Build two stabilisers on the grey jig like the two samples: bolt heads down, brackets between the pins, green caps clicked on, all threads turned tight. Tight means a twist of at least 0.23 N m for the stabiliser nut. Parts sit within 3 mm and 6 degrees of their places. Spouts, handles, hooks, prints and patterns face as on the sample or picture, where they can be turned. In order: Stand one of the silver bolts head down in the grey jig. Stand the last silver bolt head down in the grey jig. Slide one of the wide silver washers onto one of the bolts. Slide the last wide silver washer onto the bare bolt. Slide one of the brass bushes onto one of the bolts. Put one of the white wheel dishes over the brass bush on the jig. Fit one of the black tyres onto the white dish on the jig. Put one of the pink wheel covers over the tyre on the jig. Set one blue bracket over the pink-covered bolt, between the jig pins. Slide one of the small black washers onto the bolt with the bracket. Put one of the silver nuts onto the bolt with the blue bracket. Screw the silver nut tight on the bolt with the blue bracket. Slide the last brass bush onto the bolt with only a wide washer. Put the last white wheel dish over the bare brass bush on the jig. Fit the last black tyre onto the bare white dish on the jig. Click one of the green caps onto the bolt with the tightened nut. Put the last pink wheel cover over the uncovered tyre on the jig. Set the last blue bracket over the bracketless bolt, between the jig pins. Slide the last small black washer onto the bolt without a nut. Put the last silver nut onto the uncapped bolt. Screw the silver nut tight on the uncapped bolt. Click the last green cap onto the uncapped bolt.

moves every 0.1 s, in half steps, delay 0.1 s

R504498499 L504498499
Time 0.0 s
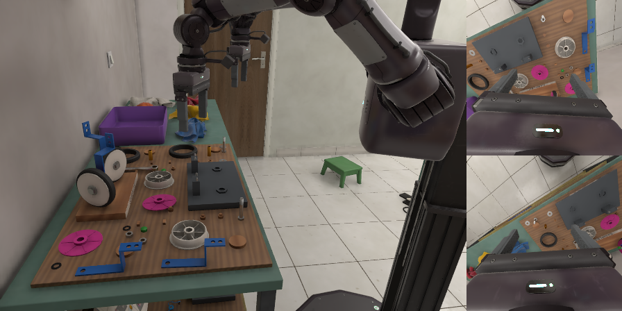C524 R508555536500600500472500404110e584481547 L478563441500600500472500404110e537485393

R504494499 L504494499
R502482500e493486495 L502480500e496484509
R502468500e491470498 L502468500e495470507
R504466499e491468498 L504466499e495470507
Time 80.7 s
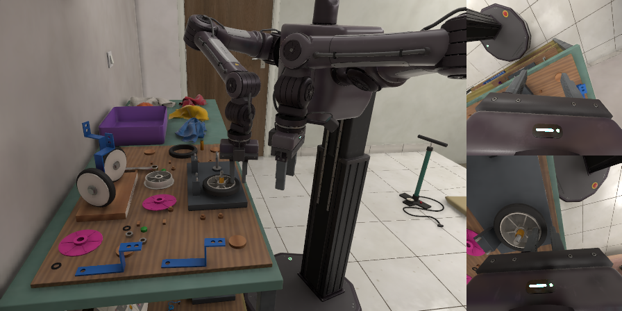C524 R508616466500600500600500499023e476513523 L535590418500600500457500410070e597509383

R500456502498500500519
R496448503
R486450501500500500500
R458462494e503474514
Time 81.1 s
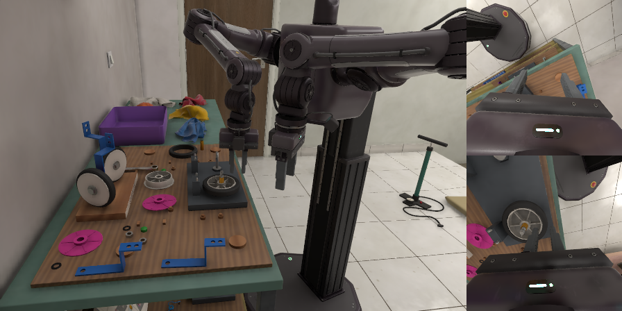C524 R506605465500600500600500499026e476507526 L535590419500600500457500410070e597509383

R428478487e501482514
R403492482e498492511
R388502480
R382508480
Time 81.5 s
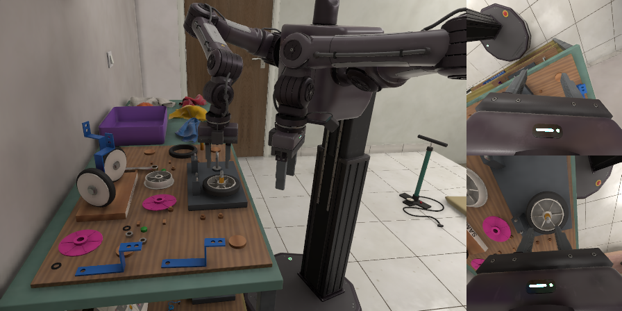C524 R486603461500600500600500499042e475504529 L535590418500600500457500410070e597509383

R382512478
R384518477
R390526480e513526459
R408538485
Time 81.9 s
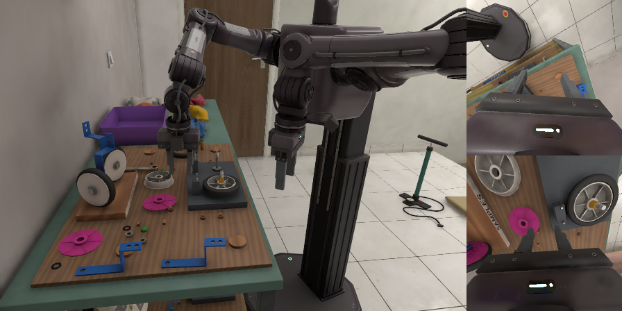C524 R460607456501600500600499499042e477509524 L535590418500600500457500410070e597509383

R428548487
R458548494
R483540497
R496526503
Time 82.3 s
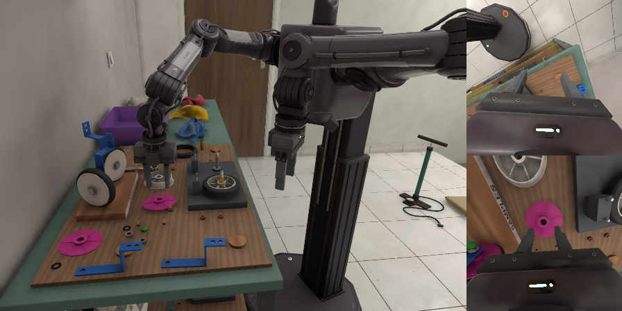C524 R449617453500600500600500499042e478518517 L535590418500600500457500410070e597509383

R501512504
hold
hold
hold
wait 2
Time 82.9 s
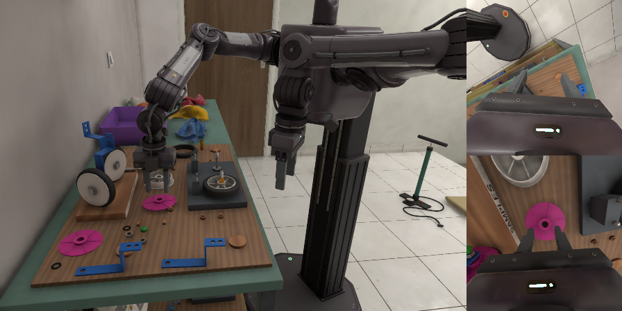C524 R449619454500600500600500499042e478519517 L535590418500600500457500410070e597509383

R503498504
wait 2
R503500504
R503504504498500498500
R503516506493500495500
R501524508490500492500
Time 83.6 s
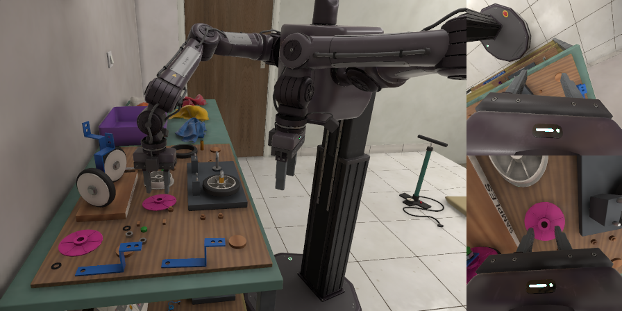C524 R449621454501600498600498499042e477520519 L535590418500600500457500410070e597509383

R501530508493500493500
R501530506495500497500
R502522502
R502510502498500500500
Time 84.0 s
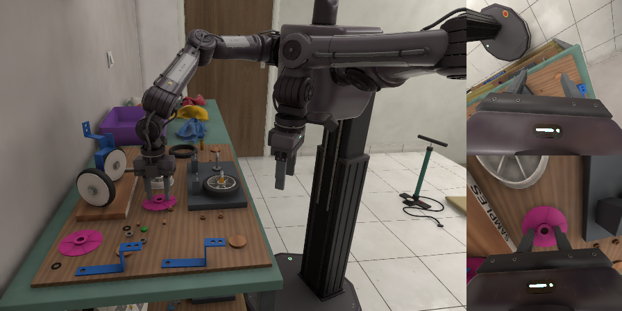C524 R449627454505600494600495499042e476524520 L535590419500600500457500410070e597509383

hold
hold
hold
R501500504500500500460
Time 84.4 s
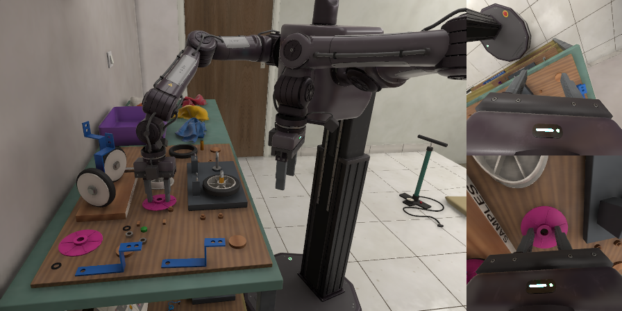C524 R449628454505600493600495499042e476525521 L535590419500600500457500410070e597509383

R503500504500500500460
R503498504500500500460
hold
hold
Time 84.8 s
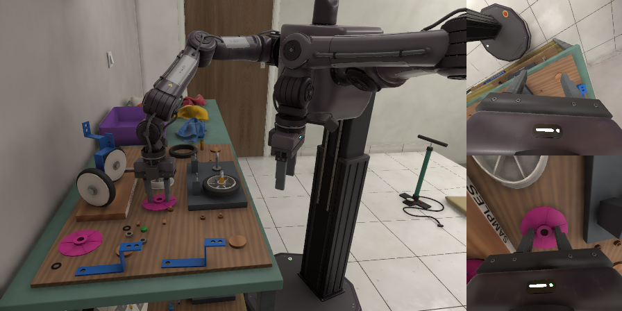C524 R449628454505600493600495499031e476525521 L535590418500600500457500410070e597509383

R500498502500500500469
hold
hold
hold
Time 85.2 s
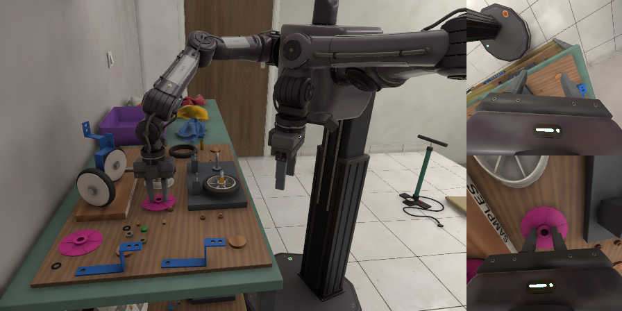C524 R449628454505600494600495499030e476525520 L535590418500600500457500410070e597509383

hold
R503498504
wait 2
R501494504
R503486504
R503468504
R505446505
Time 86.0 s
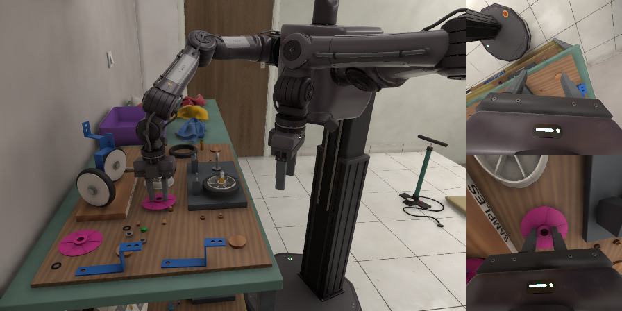C524 R449626454505600494600495499030e475523521 L535590418500600500457500410070e597509383

R520424508e499446514
R539414513502500502500
R565428520505500503500
R586446524505500503500
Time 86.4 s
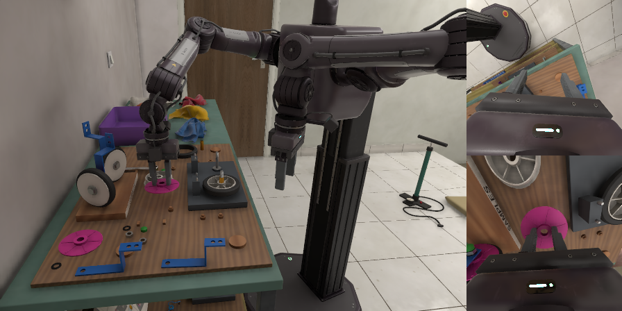C524 R455610456503600494600496499030e474510528 L535590418500600500457500410070e597509383

R593466527507500503500
R586480524507500503500
R569488520505500503500e504486499
R548492515e504488499
